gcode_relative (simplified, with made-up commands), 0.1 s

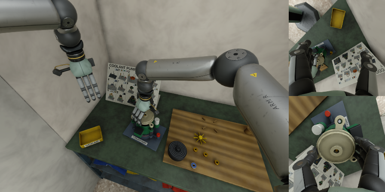R 567 -11 1026, -1 1 -100, -65 76 1, 96, tips 0 -59 145, 23 50 146, 0 55 147, -23 51 147. L 586 247 1226, -1 0 -100, 87 49 0, 126, tips 0 76 145, 23 -74 147, 0 -74 147, -23 -74 147. Base. Head -1 45. Camera 138 0 1617, 70 -1 -71, -2 -100 0

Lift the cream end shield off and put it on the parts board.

T1 G91 G1 X0.0 Y0.0 Z0.0 A0.0 B0.0 C0.0 S81.7
